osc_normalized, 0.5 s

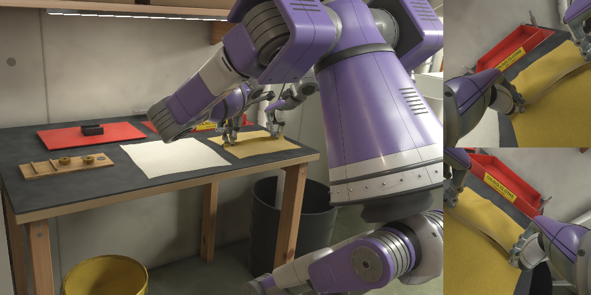R 453 -181 14, -3 0 -100, 100 6 -3, 2, tips 16 27 123, 22 43 123, 6 47 124, -10 40 65. L 452 -2 15, -3 0 -100, -100 5 3, 0, tips 15 -36 126, 24 -51 126, 6 -52 126, -10 -41 66. Base. Camera -546 722 433, 77 -54 -34, -55 -83 7

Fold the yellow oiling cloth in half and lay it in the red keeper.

[-0.001, 0.002, 0.081, 0.000, 0.000, 0.000, 1.00, 0.000, 0.069, 0.001, 0.000, 0.000, 0.000, 0.000, 0.000, 0.000, 0.000, 0.000, 0.000, -0.002, -0.002, 0.078, 0.000, 0.000, 0.000, 1.00, 0.010, -0.061, -0.037, -0.008, 0.027, -0.013, 0.000, 0.033, -0.021, 0.000, 0.000, -0.017, 0.000, 0.000, 0.000]
